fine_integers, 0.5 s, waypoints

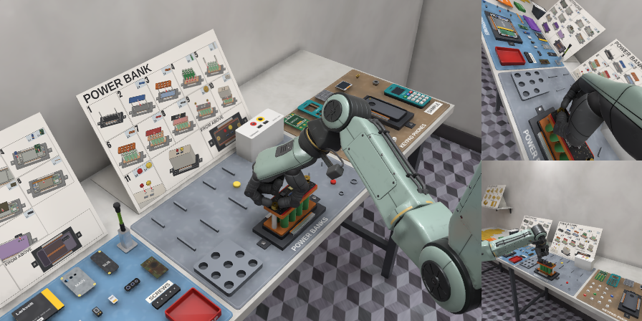R 521 -16 907, 0 1 -100, 74 67 0, 1, tips 22 41 128, 24 71 129, 8 52 87, -13 48 78. Base. Camera -53 497 1665, 62 -46 -64, -62 -79 -3
52127,-1639,90695,-12789,-28632,-72,132,2210,4132,12761,2428,7119,12902,826,5229,8728,-1338,4837,7770,0,0,0

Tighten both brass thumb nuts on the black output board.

51892,-1737,90682,-21127,-23225,5,0,2182,4458,12744,2522,6891,12876,825,5229,8551,-1339,4833,7740,-2,0,0
